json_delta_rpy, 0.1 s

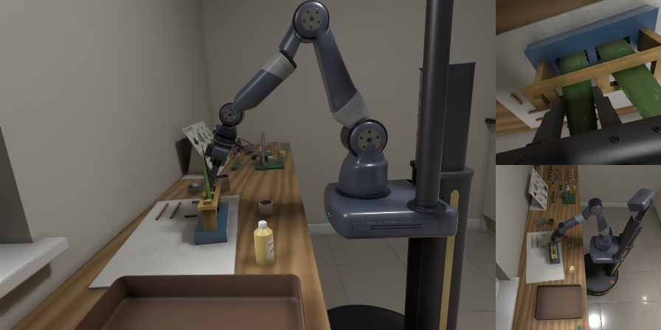R 537 21 968, 38 4 -92, -13 99 -1, 41. Base. Camera 311 913 1233, 11 -97 -24, -99 -10 -8

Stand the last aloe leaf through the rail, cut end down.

{"arm": {"rotation": {"roll": 0.2, "pitch": -0.1, "yaw": 0.0}, "grip": 0.36}}
